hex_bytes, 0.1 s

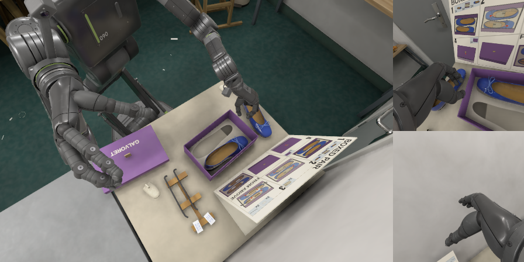R -92 294 121, 91 29 -28, -19 -29 -94, 96, tips 15 -12 123, 21 106 124, 4 106 125, -13 107 122, -28 104 102. L 205 776 435, -1 96 -27, -98 4 17, 19, tips 15 -30 125, 24 -63 125, 6 -63 125, -10 -40 66, -21 -39 59. Base. Camera 902, 1 91 42, 100 -1 0

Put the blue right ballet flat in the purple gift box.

8008008008008008000008008008008008008008008008008008008008008008006FC7418248347CC6D6CF7800800800800800800800800800800800800800800800800800800
